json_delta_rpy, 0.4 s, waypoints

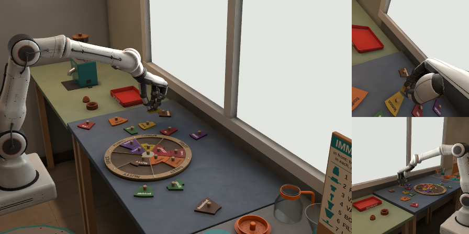R 690 40 873, 1 0 -100, 95 31 1, 3, tips 22 53 176, 34 78 179, 8 77 178, -14 59 82, -31 58 74. Base. Camera -122 -1614 1696, 44 78 -43, 87 -50 -1

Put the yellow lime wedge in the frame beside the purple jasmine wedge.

{"arm": {"position": {"x": -46.2, "y": -59.7, "z": -5.6}, "rotation": {"roll": 0.2, "pitch": 0.2, "yaw": 26.0}, "grip": 0.00, "thumb": {"thumb_x": 0.4, "thumb_y": 6.2, "thumb_z": -1.8}, "index": {"index_x": -0.8, "index_y": -3.1, "index_z": -1.5}, "middle": {"middle_x": 0.7, "middle_y": -2.9, "middle_z": -0.6}, "ring": {"ring_x": -0.2, "ring_y": -0.5, "ring_z": 0.2}, "little": {"little_x": 0.9, "little_y": -0.4, "little_z": 0.4}}, "base": {"forward": 0.0, "left": -0.1, "turn_left": 0.0}}
